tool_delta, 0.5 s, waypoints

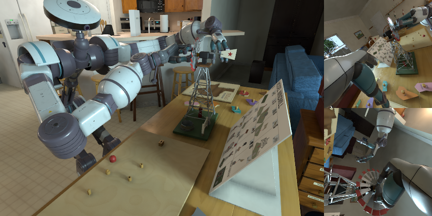R 148 157 885, 93 -5 -38, 32 -41 85, 3, tips 23 40 134, 27 71 136, 9 56 79. L 319 234 1101, 3 96 -29, -13 29 95, 119, tips 21 14 152, 30 -130 154, 6 -130 154. Camera 491, -1 44 90, 100 2 0

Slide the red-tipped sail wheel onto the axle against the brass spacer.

R500500500500500500501t500499500i500502500m500499501 L500500500
